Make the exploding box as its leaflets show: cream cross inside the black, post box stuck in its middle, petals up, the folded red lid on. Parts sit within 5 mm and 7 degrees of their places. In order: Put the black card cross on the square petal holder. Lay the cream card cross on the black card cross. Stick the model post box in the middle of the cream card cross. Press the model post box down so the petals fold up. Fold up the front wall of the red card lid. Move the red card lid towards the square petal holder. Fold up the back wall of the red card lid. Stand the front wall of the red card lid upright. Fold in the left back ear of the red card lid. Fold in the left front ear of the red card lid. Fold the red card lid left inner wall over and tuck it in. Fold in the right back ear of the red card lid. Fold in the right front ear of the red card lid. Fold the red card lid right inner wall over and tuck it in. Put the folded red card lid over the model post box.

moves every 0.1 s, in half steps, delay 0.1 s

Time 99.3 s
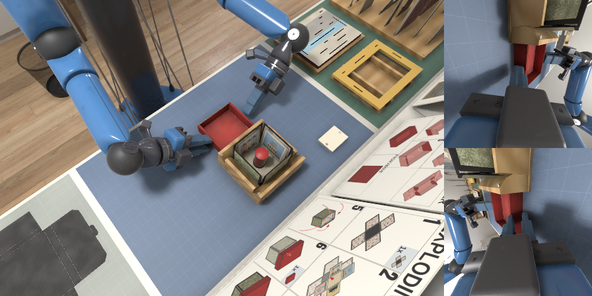C563 R485663340569557544467579449018e400611379 L511663363447557438445421474000e484611451

R506504505 L494504495
R506502505 L494502495
R507502507 L493502493
R507500507 L493502493
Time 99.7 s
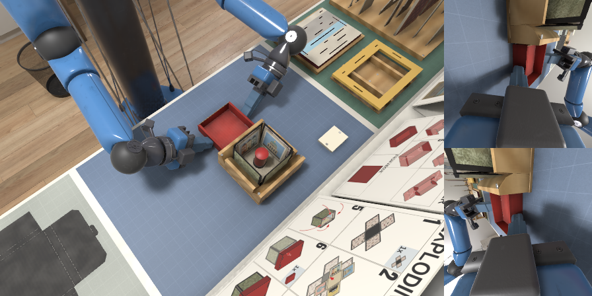C563 R486664341569557544467579449000e400611379 L510664362447557438445421474000e484611451

hold
R505496507 L493498496
R503478508509498502500 L490478499502502507500
R501458511519498503500 L487456502505502515500
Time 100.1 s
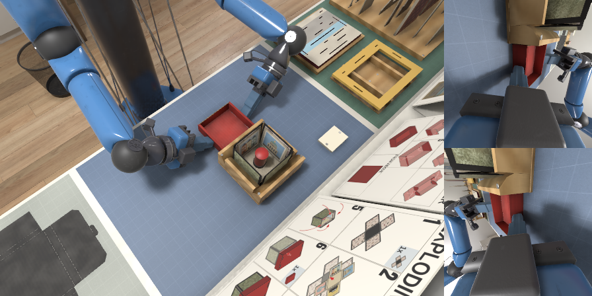C563 R486663342569557544466579449000e400611379 L510663362447558438445421473000e484611451

R499450513531498501500 L487450499506502529500
R501454514543498500500 L487454499505502542500
R503458511550498501500 L487460499509502551500
R503462511555500504500 L487462499513500554500
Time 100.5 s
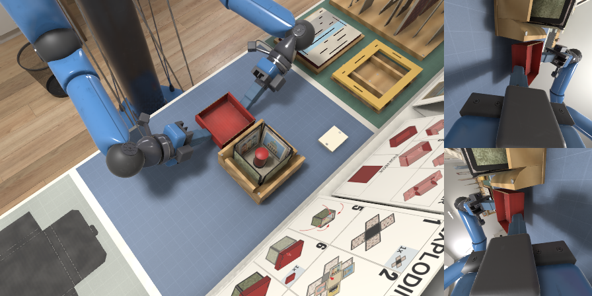C563 R485653343567546558465589470000e403610374 L508653364434546441465411469000e488610448

R505464510558504507500 L489462498515496556500
R505464510557506508500 L489464498515494556500
R505466510554510508500 L489466498516492554500
R506470508554512508500 L490470496516488554500
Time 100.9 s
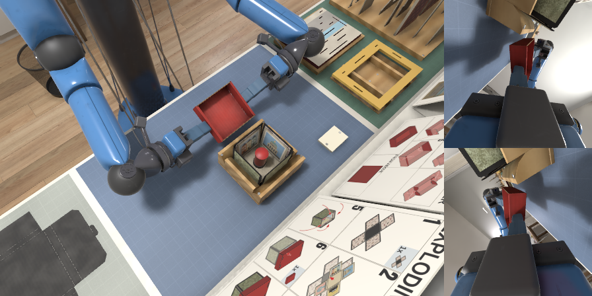C563 R485645344568522570460591510000e405609368 L508645364422522442504409459000e493609445

R506474508556514510500 L493476493517484553500
R509478505554518511500 L494480492519484551500
R509482502550520513500 L497480492518482549500
R510482501549522514500 L497480492521478548500
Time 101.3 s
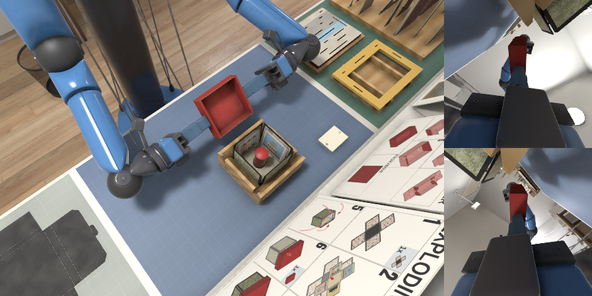C563 R485640344576500565457576550000e404610370 L508640363425500434543424450000e492609446

R510480498550524516500 L498480490523476547500
R511480497548526516500 L501482487521474546500
R516482491545528519500 L507482483522472544500
R520482486542528522500 L511482478525474544500
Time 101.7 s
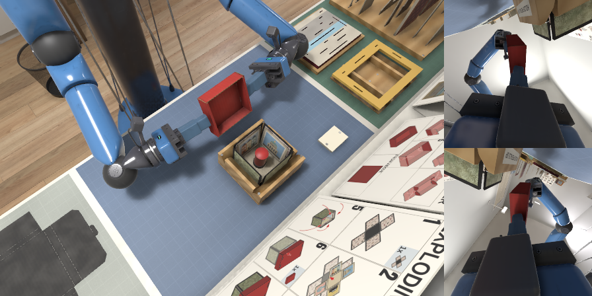C563 R487636342587489548462547580000e399611379 L509636362440489421573453451000e484611453

R522482485537518528500 L513484474529484539500
R523482483534508531500 L511486472530494535500
R527482479533502532500 L514486469532500534500
R528482477532502534500 L516486466532502534500
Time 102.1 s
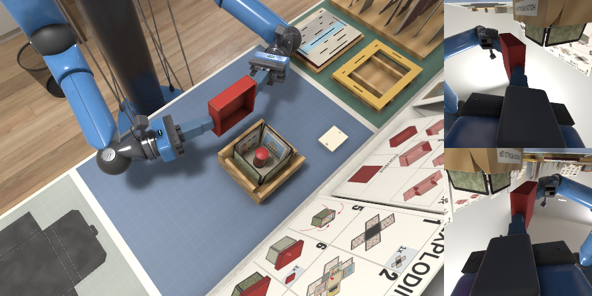C563 R490632337593497536465515592000e397612382 L513633357451492413587486452000e482612454

R530482476529502534500 L518486465529502534500
R531482477530502532500 L519486463529502534500
R533482475530502532500 L519486463530504532500
R532482473529504534500 L520486462530504532500
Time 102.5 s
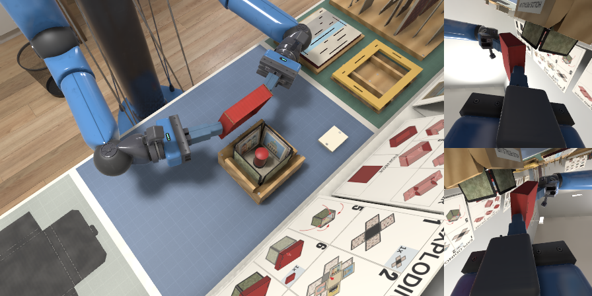C563 R496628331593512535467485593000e400611377 L519630351451500413585519452000e488610449

R532486473529504534500 L520492462530504532500
R533490475530504532500 L519496463530506532500
R531494477530504532500 L518498465530506532500
R528498477530506532500 L518502465530506532500
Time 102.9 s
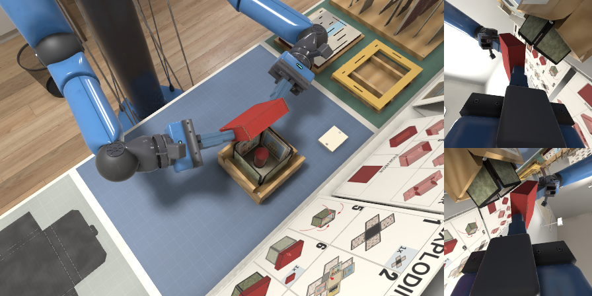C563 R501626324589527537477458588000e406609368 L524629344447506415575549457000e496608442

R527502479530506532500 L515504468532506534500
R526502483530506532500 L512504471532508534500
R522502487533506532500 L510504474533508532500
R519502490533506532500 L507504480534508531500
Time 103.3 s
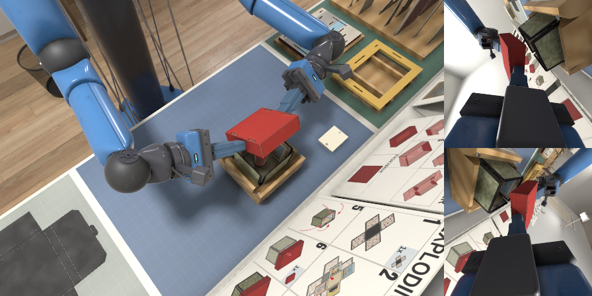C563 R506626318583539540494435576000e413605360 L529630338441511420558575468000e505603434

R515504495533506532500 L503502484536508532500
R511504499533506529500 L499502489533508529500
R507502504521504519500 L494500492521506519500
L493498493
